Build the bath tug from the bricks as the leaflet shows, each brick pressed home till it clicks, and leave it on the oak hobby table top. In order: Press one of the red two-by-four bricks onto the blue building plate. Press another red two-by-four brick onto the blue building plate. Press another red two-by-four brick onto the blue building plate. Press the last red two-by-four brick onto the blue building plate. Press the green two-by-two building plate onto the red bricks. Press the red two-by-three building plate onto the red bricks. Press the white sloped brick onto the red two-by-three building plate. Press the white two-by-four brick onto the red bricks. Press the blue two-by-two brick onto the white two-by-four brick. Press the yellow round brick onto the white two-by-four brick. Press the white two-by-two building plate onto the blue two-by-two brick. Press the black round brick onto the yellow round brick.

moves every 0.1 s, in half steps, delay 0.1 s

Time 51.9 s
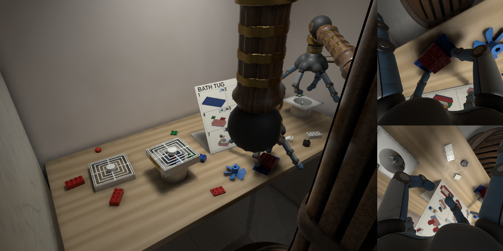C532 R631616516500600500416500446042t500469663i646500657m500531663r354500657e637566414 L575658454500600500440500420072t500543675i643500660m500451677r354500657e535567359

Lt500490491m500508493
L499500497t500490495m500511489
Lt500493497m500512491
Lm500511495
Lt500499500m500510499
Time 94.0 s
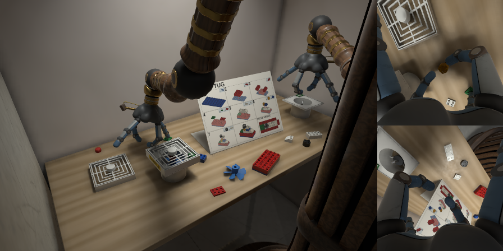C532 R631616516500600500416500446042t500469663i646500657m500531663r354500657e637566414 L451654472478593472422500563042t500531663i646500657m500470663r353500656e505555401

L499486497r505500505
L499480497r501500501
L502474496500498500500r498500499
L512458499503484499500
L525446500505466496500r498500498
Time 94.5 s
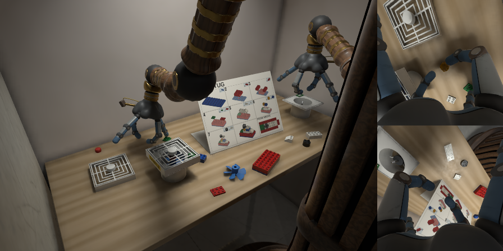C532 R631616516500600500416500446042t500469663i646500657m500531663r354500657e637566414 L452648472479593471419500559042t500531663i646500657m500470663r355500658e506556399

L543456505510444494500
L553476510514426494500r498500498
L559490518514416494500
L557496526515414497500
L550498538518414501500
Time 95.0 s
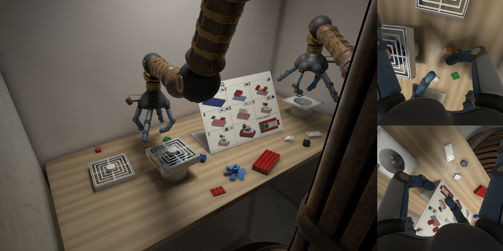C532 R631616516500600500416500446042t500469663i646500657m500531663r354500657e637566414 L466641477501597477400499494042t500531663i646500657m500470663r356500660e509557399

L541498547519414503500
L528498554518414505500
L517502557514414508500e516494520
L507510558512418511500
L501522557511426513500
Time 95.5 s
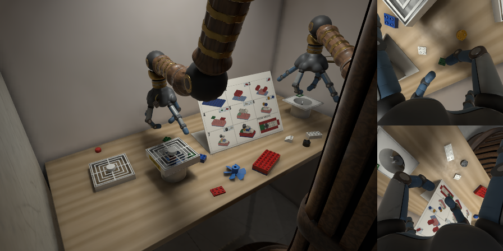C532 R631616516500600500416500446042t500469663i646500657m500531663r354500657e637566414 L474643494504600496442499418042t500531663i646500657m500470663r356500660e513556402

L499536540509446509500
L498544521506468506500
L498532508503486504500
L498518499502496501500
hold
